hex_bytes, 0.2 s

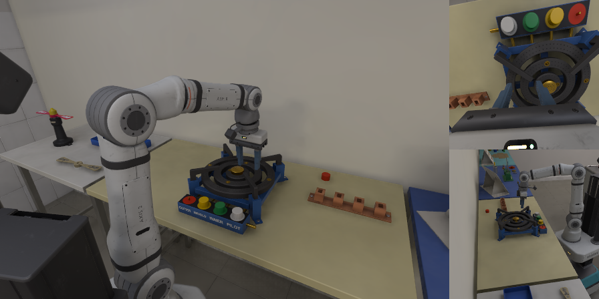R 64 404 729, 3 100 7, -84 -1 54, 50. Base. Camera 560, -2 43 90, 100 4 0

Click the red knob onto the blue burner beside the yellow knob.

5BC67C8D683E7A39A48AD800800800
